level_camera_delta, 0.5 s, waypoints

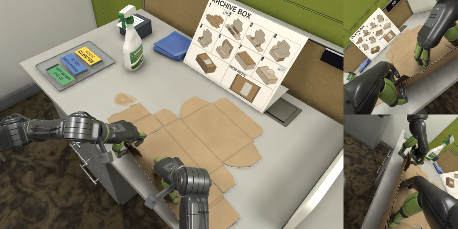R -14 766 378, 0 100 3, -52 -3 85, 96, tips 14 -13 122, 21 105 125, 4 106 125, -13 107 122, -28 104 102. L -122 732 480, 7 100 5, -80 9 -59, 14, tips 17 -27 106, 17 -69 107, 7 -43 72, -10 -40 65, -21 -39 59. Base. Camera 781, 1 76 65, 100 -1 0

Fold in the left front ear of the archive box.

R498515498494499499500t500501500i500501500m501507500r500500500 L502503497500500501486t502478492i503519494m500499494r500500494l501500495 B500500500
